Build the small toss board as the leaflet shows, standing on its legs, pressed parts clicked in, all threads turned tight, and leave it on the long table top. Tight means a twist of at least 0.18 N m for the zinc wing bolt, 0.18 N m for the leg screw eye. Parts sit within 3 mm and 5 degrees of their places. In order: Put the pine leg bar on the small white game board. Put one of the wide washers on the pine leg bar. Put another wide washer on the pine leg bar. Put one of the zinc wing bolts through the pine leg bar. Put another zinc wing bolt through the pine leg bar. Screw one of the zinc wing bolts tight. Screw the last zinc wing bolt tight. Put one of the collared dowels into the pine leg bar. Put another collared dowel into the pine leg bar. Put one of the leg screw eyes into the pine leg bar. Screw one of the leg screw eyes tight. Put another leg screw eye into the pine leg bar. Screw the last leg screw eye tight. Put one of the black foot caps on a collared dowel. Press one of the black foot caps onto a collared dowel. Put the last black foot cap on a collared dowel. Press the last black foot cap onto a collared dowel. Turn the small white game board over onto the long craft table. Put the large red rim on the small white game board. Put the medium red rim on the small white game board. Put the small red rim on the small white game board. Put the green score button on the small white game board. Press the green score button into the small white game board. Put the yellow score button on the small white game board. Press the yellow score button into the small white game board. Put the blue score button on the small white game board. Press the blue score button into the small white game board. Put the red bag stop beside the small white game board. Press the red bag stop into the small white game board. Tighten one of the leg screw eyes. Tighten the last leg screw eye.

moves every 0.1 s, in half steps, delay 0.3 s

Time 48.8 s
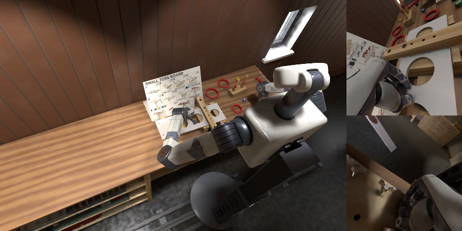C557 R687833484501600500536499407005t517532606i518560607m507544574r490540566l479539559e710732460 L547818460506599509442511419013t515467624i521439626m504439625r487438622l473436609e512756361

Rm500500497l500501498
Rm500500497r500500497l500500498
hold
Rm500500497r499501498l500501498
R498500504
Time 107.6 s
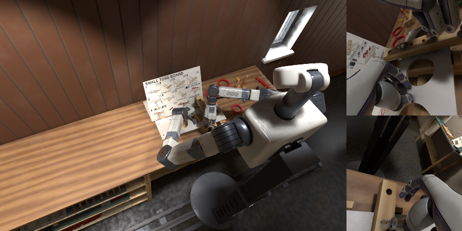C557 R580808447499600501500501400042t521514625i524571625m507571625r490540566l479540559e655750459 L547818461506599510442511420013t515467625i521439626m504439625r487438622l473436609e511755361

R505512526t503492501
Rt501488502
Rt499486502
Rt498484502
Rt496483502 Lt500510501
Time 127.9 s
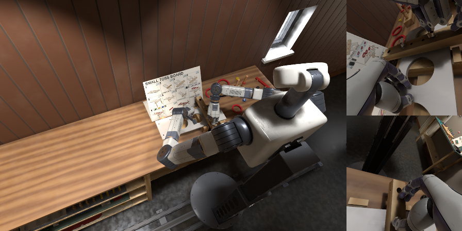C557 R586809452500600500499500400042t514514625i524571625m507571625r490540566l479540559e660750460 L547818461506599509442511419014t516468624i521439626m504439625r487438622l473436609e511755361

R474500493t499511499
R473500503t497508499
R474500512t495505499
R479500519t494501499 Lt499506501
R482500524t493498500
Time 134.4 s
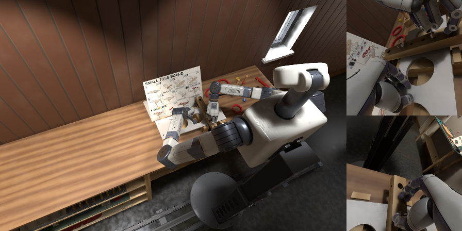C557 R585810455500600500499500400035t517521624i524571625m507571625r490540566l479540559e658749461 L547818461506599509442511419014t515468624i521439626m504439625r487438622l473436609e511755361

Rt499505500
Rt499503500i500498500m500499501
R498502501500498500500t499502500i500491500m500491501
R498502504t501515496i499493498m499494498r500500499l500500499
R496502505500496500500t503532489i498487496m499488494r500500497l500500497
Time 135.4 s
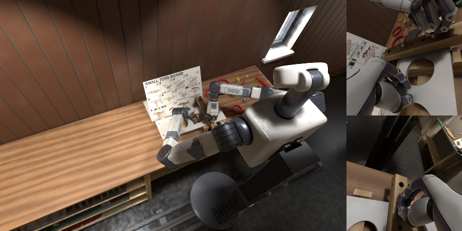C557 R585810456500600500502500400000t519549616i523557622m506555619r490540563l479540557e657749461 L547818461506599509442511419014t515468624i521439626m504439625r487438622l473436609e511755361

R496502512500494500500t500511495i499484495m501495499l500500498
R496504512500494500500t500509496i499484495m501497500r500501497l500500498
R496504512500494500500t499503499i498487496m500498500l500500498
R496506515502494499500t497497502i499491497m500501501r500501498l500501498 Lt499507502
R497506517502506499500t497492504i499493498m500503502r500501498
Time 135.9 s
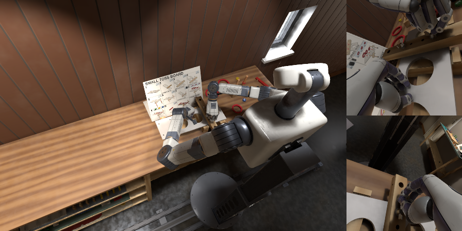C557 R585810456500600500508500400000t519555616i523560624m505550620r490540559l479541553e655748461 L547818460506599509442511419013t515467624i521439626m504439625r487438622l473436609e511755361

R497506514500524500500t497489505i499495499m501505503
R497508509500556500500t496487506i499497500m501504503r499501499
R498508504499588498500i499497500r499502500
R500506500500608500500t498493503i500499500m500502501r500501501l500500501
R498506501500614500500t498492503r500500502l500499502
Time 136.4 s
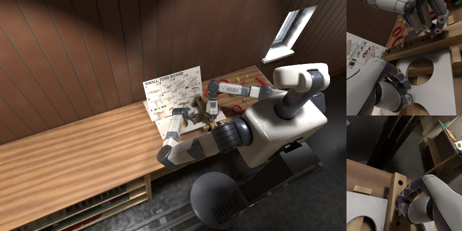C557 R584810458500600500500500400000t518548620i524558625m506555623r490541556l478542551e655748461 L547818461506599509442511419013t515467624i521439626m504439625r487438622l473436609e511755361

R497508502500614500500r500499503l501499503
R495508503500614500500t499492503r500499504l501499503
R495508503502614499500t499489503i500503500m500502500l501499503 Lt500507501
R495508503500614500500t499492503i500501500m500501500r500499503
R496508505500612500500l500499502
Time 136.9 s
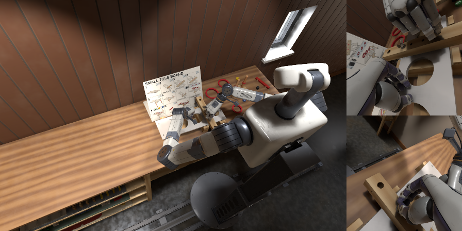C557 R583810457500600500419500441000t516546621i524557625m506558624r490542559l479541554e676756453 L547818461506599509442511419013t515467625i521439626m504439625r487438622l473436609e511755361

R496508505500614500500t500490503i500503501m500501501r500499502e493556370
R497508507502614499500
R499510506501614497500r500500501l500500501e447542369
R502510506502614496500e445524421
R502510506502614496500t500493502r500500501e444510473
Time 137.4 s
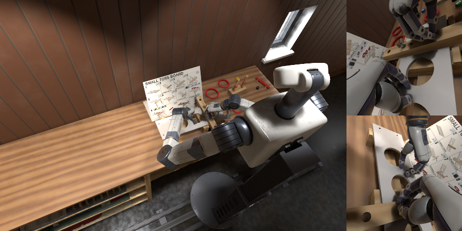C557 R582809457500600499407500536000t515543622i524558625m506559625r490540563l479539557e684767430 L547818461506599509442511419014t515468624i521439626m504439625r487438622l473436609e511755361

R499504510503604498500t500496501m500501500r500500502l500500502e437506484
R499500510502588499500r500500502e429506468
R497500502500560500500t500499500e442504467
R497500499502526499500
Lt499506502
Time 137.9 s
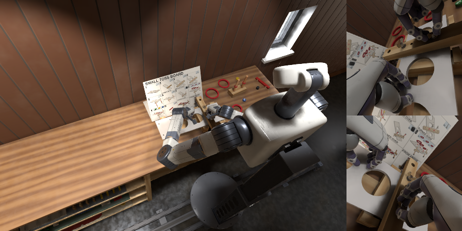C557 R582811458500600499475501597012t515534624i524561626m506560625r490540565l478539559e670773412 L547818461506599509442511419014t516468624i521439626m504439625r487438622l473436609e511755361

hold
hold
R497502502498482501500
R497502502498462501500
R498498501500440500500
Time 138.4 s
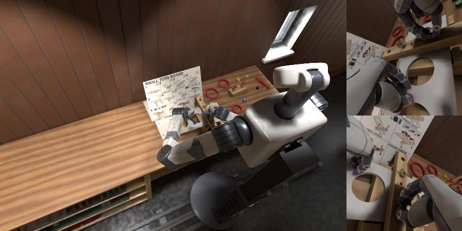C557 R582810458500600500494500600012t515533624i524560625m506561625r490540566l478539560e662773408 L547818461506599509442511419014t515468625i521439626m504439625r487438622l473436609e511755361

R500494500500428500500
R501482502500442500500
R500474500498468501500e528490539
R497474499498488501500
R498482501
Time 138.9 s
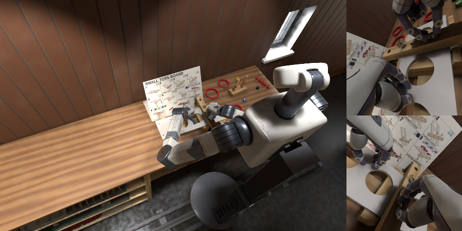C557 R582809458500600500453500588013t515533624i524562626m506561625r490540566l478539560e673772415 L547818461506599509442511419013t515468625i521439626m504439625r487438622l473436609e511755361

R497490502
R498496504499500498500 Lt498507501
hold
hold
hold
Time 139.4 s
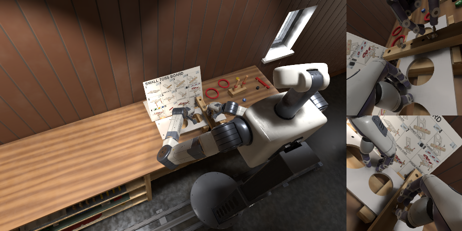C557 R582804458500600500445500583012t515533624i524560625m506561625r490540566l478539560e676771420 L547818461506599509442511419013t515467625i521439626m504439625r487438622l473436609e511755361

R498504501500468500500
R500504500500434500500
R503504501500406500500
R503502501498392501500
R504502502498384501500
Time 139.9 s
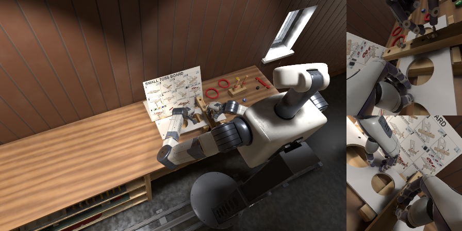C557 R582804457501600500433500575012t515533624i524560625m506561625r490540566l478539560e677770423 L547818461506599509442511419013t515467624i521439626m504439625r487438622l473436609e511755361

R504500502497384499500
R503500505496386501500
R502500506496388501500 Lt499506501
R503500508496386501500
R501500504497382502500
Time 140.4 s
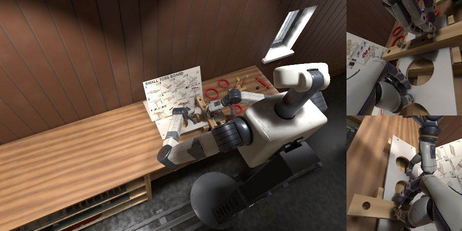C557 R583804457501600501401502488012t515533624i524560625m506561625r490540566l478539560e688755450 L547818461506599509442511419014t515468624i521439626m504439625r487438622l473436609e511755361

R501500504498380501500
R499500506497382499500
R499500506497384499500
R499500506499384498500
R499506506499404498500
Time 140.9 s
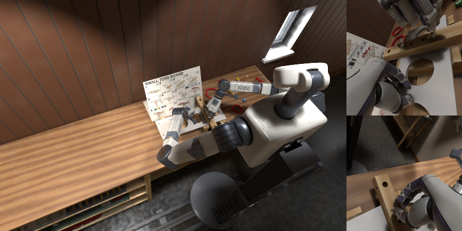C557 R584804458500600501458501409012t515533624i524560625m506561625r490540566l478539560e671743466 L547818461506599509442511419014t515468624i521439626m504439625r487438622l473436609e511755361

R497514507499430498500 Lt499506502
R499524506499460498500
R499530503501488497500
R500526500501528497500
R500520500502564499500
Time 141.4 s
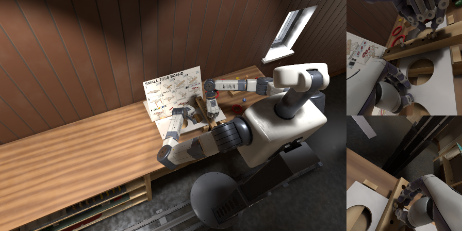C557 R584806459500600500537500407012t515533624i524560625m506561625r490540566l478539560e648738468 L547818461506599509442511419013t515467624i521439626m504439625r487438622l473436609e511755361

R500510500500590500500
R499504498501606502500e601524493
R499500498501616502500 Lt498506501
R497500499500618500500
R496500498498614501500
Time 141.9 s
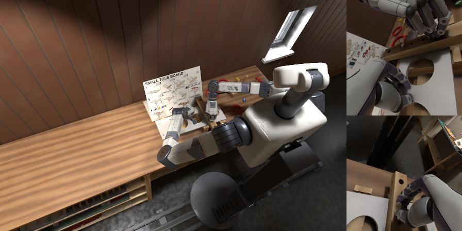C557 R584811458501600500493500400012t515533624i524560625m506561625r490540566l478539560e655743466 L547818461506599509442511419013t516467624i521439626m504439625r487438622l473436609e511755361

R494500499499614503500
R494500499501612502500e575542436
R493500500501610502500e555556416
R493500500501612502500
R492500503501616502500
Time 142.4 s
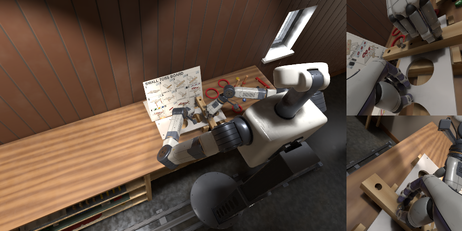C557 R584811457501600500411501454013t515532624i524560625m506562626r490540566l478539560e680748460 L547818461506599509442511419013t515468624i521439626m504439625r487438622l473436609e511755361

R492500503503618501500m500498499
R493500504502618499500t501502500
R494500506502620499500
R494500506502618499500t502502500e414536396
R496500505503610498500t502503499e410522423
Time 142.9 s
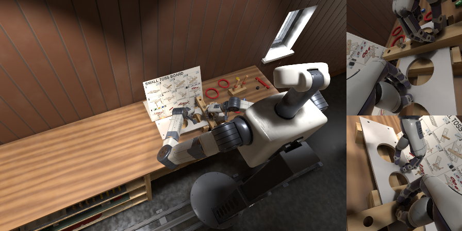C557 R583811457500600499413501550014t514532625i524560625m506561626r490540566l478539560e686764434 L547818461506599509442511419014t515468624i521439626m504439625r487438622l473436609e511755361

R497500507503596498500 Lt499506502
R496500505502564499500t503503499m500497499
R498500504502528499500
Rt504504500
Rm499496499
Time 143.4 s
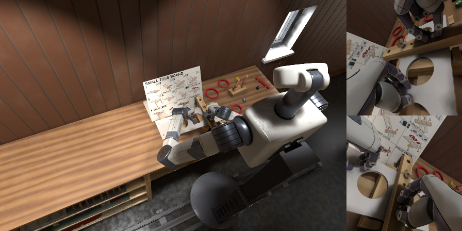C557 R582811458499600499487501599014t514531624i524560625m507562626r490540566l478539560e666773408 L547818461506599509442511419013t515467624i521439626m504439625r487438622l473436609e511755361

Rt504505499
hold
Rt504505499m499496498
Rt504505499
Rt504506499 Lt499507501
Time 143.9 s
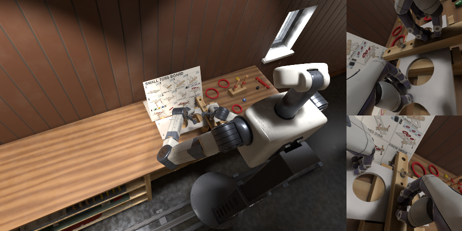C557 R582811458500600500494500600014t514532625i524560625m506561626r490540566l478539560e662773406 L547818461506599509442511419013t515467625i521439626m504439625r487438622l473436609e511755361

hold
R498500504m500496498
Rt505506498
hold
R498500504499496498500t505507498
R498500504499480498500
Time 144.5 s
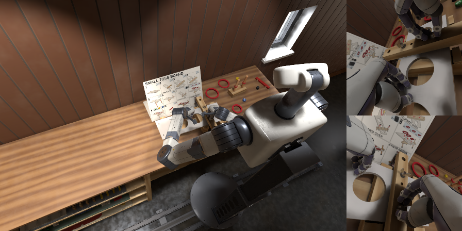C557 R582811458500600500493500600013t514532625i524560625m506561626r490540566l478539560e662773406 L547818461506599509442511419013t515467624i521439626m504439625r487438622l473436609e511755361

R498500501500460500500
R498496501500436500500e565492551
R498490501498428501500
R498480501498448501500t501506499
R498472501498472501500t500505499m500502501
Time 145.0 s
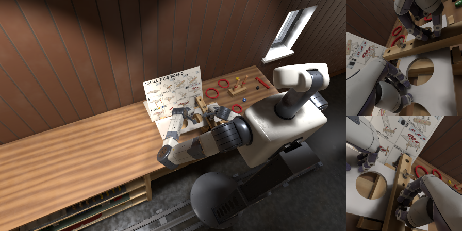C557 R582811458501600500480500598012t516533624i524560625m506559625r490540566l478539560e666773408 L547818461506599509442511419013t515467624i521439626m504439625r487438622l473436609e511755361

R496474501t499503499m500503501
R498484501t498497500
R498494501t497495501
Rt498495502
Rt499497501
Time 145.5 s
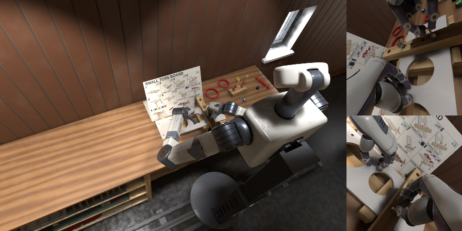C557 R582805458500600500445500583005t518539623i524560625m506559625r490540566l478539560e675771419 L547818461506599509442511419014t515468624i521439626m504439625r487438622l473436609e511755361

hold
hold
R498502501500478500500
R500502500500446500500
R503500501500414500500e561460596
R503500501498394501500
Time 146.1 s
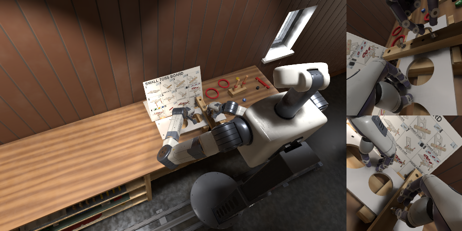C557 R582804458500600500445500583012t515533624i524560625m506560625r490540566l478539560e675771419 L547818461506599509442511419014t515468624i521439626m504439625r487438622l473436609e511755361

R504500502498386501500
R504500502498384501500
R502500503497386499500e491428606
R502500506496388501500 Lt498505501
R502500506496386501500
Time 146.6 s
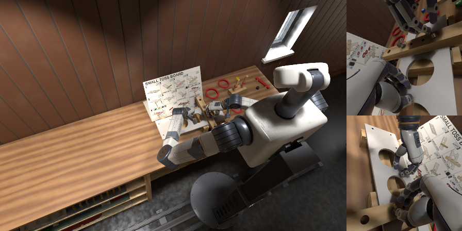C557 R583804457501600501403501524012t515533624i524560625m506560625r490540566l478539560e687760442 L547818461506599509442511419014t515468624i521439626m504439625r487438622l473436609e511755361

R502500506497384502500
R499498506497382502500 Lt498506502
R498498504497382499500
R498500504499380498500
R497500507499382498500
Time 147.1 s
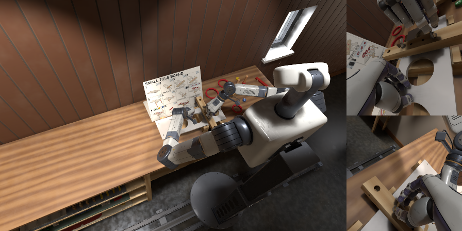C557 R584805458501600501428501431012t515533624i524560625m506560625r490540566l478539560e678746463 L547818461506599509442511419013t515468624i521439626m504439625r487438622l473436609e511755361

R497504507497396499500 Lt499506501
R497512507499422498500
R498522504499452498500
R499528503
R499526503501516497500
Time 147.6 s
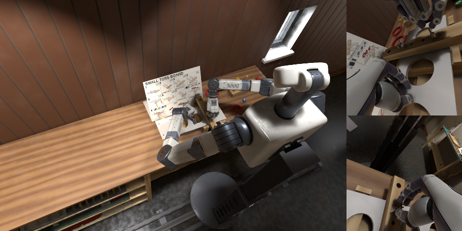C557 R584804458499600500519500402012t515533624i524560625m506560625r490540566l478539560e652739468 L547818461506599509442511419013t515467625i521439626m504439625r487438622l473436609e511755361

R500520500502552499500
R499512498500584500500
R499506498500604500500e597528494
R499502498500614500500t500501500m500499500
R497502499500616500500t502502500m500498500
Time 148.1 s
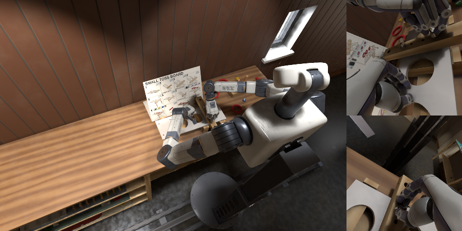C557 R584810458501600500524500403012t515533624i524560625m506561625r490540566l478539560e649741466 L547818461506599509442511419013t515467624i521439626m504439625r487438622l473436609e511755361

R496502501500616500500
R494504502501614502500t505504500m500496500
R494504502501614502500t507504499m499496499e578538441
R494504502501612502500t508505499m499495499e560552420 Lt499507501
R493504504500614500500t510506499m498494498
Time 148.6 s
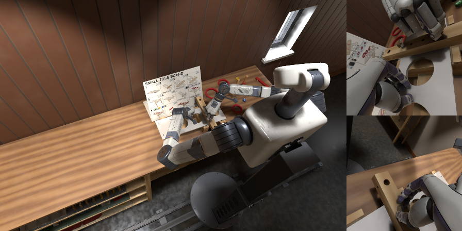C557 R584810457501600500434501425016t510530625i524560625m507563626r490540566l478539560e674748462 L547818461506599509442511419013t515467624i521439626m504439625r487438622l473436609e511755361

R494504506502616499500t512508499m498493498e515566385
R494504506502618499500t514508499
R494502499502620499500t513509498m498490496
R491500494502618499500t514508498m500499499e432558361
R489500495502620499500t518508499m501503501e420538397 Lt499504501
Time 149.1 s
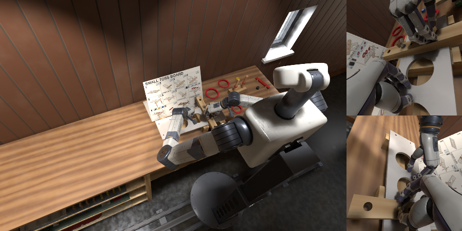C557 R583810458501600499401501514019t510529625i524560625m507566627r490540566l478539560e687760442 L547818461506599509442511419014t515468624i521439626m504439625r487438622l473436609e511755361

R488500501502614499500t522508499e417520440 Lt500504502
R492502510503602498500t504503500e413512452
R501500512503574498500t493496501i499502500e430506460
R506500508501538497500t491495501
Rt493496501
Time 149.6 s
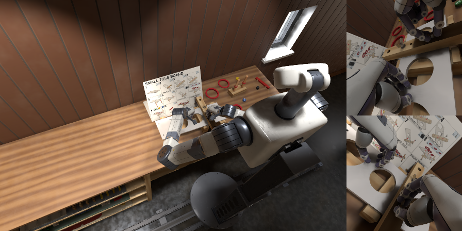C557 R582810457500600499461501592007t524538623i524559625m506561625r490540566l478539560e672772414 L547818460506599509442511419012t515466624i521439626m504439625r487438622l473436609e511755361

R498502501500502500500 Lt498507501
hold
hold
hold
Ri500499500
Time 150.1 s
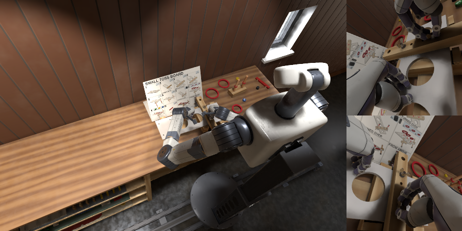C557 R582810458500600500494500600013t515533625i523561625m507560625r490540566l478539560e663773409 L547818461506599509442511419014t515468625i521439626m504439625r487438622l473436609e511755361

R498502501500492500500
R498502501500474500500i501498500
R498500501500454500500
R498498501499432498500
R500490500500430500500i500496499
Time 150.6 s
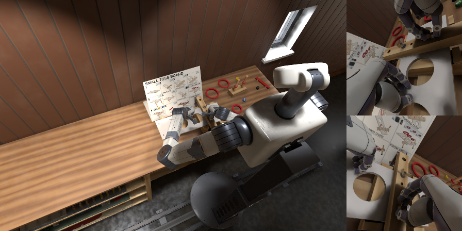C557 R582810458500600500490500600013t515533625i523562626m507560625r490540566l478539560e663773409 L547818461506599509442511419013t515468624i521439626m504439625r487438622l473436609e511755361

R500478500498452501500i499496499e544488548
R500472500498478501500e518492531
R498474501
R498484501i499500500
Ri500502500
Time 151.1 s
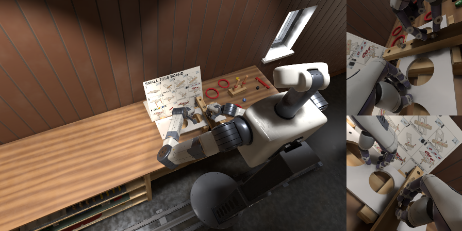C557 R582807458500600500446500584012t515533625i524561626m507560625r490540566l478539560e676771420 L547818461506599509442511419014t515468624i521439626m504439625r487438622l473436609e511755361

hold
hold
R497500502500468500500
R498500501500434500500
R502502503500406500500
R504502502497392499500
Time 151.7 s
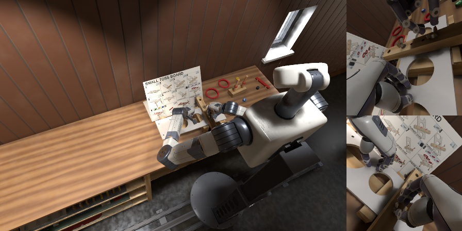C557 R582804458500600500445500583012t515533625i524560625m507560625r490540566l478539560e676770421 L547818461506599509442511419014t515468624i521439626m504439625r487438622l473436609e511755361

R503500505497388499500
R503500505498386501500
R503500505497388502500
R502500506497388502500
R502500506497388499500 Lt499506502
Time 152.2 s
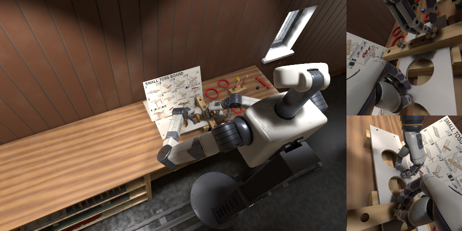C557 R583804457501600501402501519013t515533625i524561625m507560625r490540566l478539560e687758445 L547818461506599509442511419014t515468624i521439626m504439625r487438622l473436609e511755361

R502500506497384499500
R499498506497382499500
R497498507496382501500
R497500507497382499500 Lt499506501
R497500507497382499500
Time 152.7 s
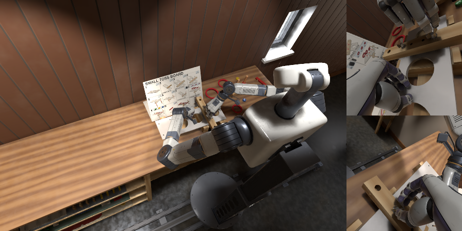C557 R584805457501600501431502428013t515533625i524561625m507560625r490540566l478539560e677744465 L547818461506599509442511419014t515468625i521439626m504439625r487438622l473436609e511755361

R499506506499402498500
R499512506499426498500
R501522504499458498500
R498528504
R499528503502524499500
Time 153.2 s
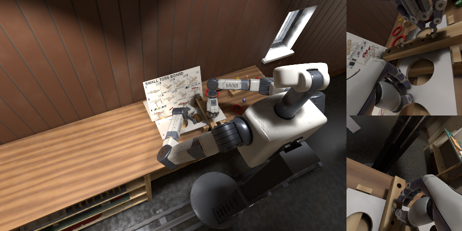C557 R584805458500600500522500402013t515533625i524561625m507560625r490540566l478539560e651738469 L547818461506599509442511419013t516467624i521439626m504439625r487438622l473436609e511755361

R498520501502560499500
R497514499500590500500
R497504499500606500500i499497500e599524494
R500502500500616500500
R497500499501618502500 Lt498507501
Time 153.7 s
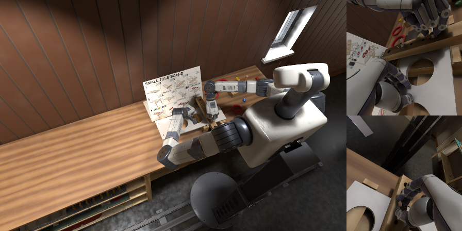C557 R584810458501600500521500402014t515533625i524563626m507560625r490540566l478539560e650740467 L547818461506599509442511419013t515467624i521439626m504439625r487438622l473436609e511755361

R496500498501616502500
R494500499501614502500
R494500499499610503500i500501500e575538443
R494500499499608503500e556552422
R496500501501610502500
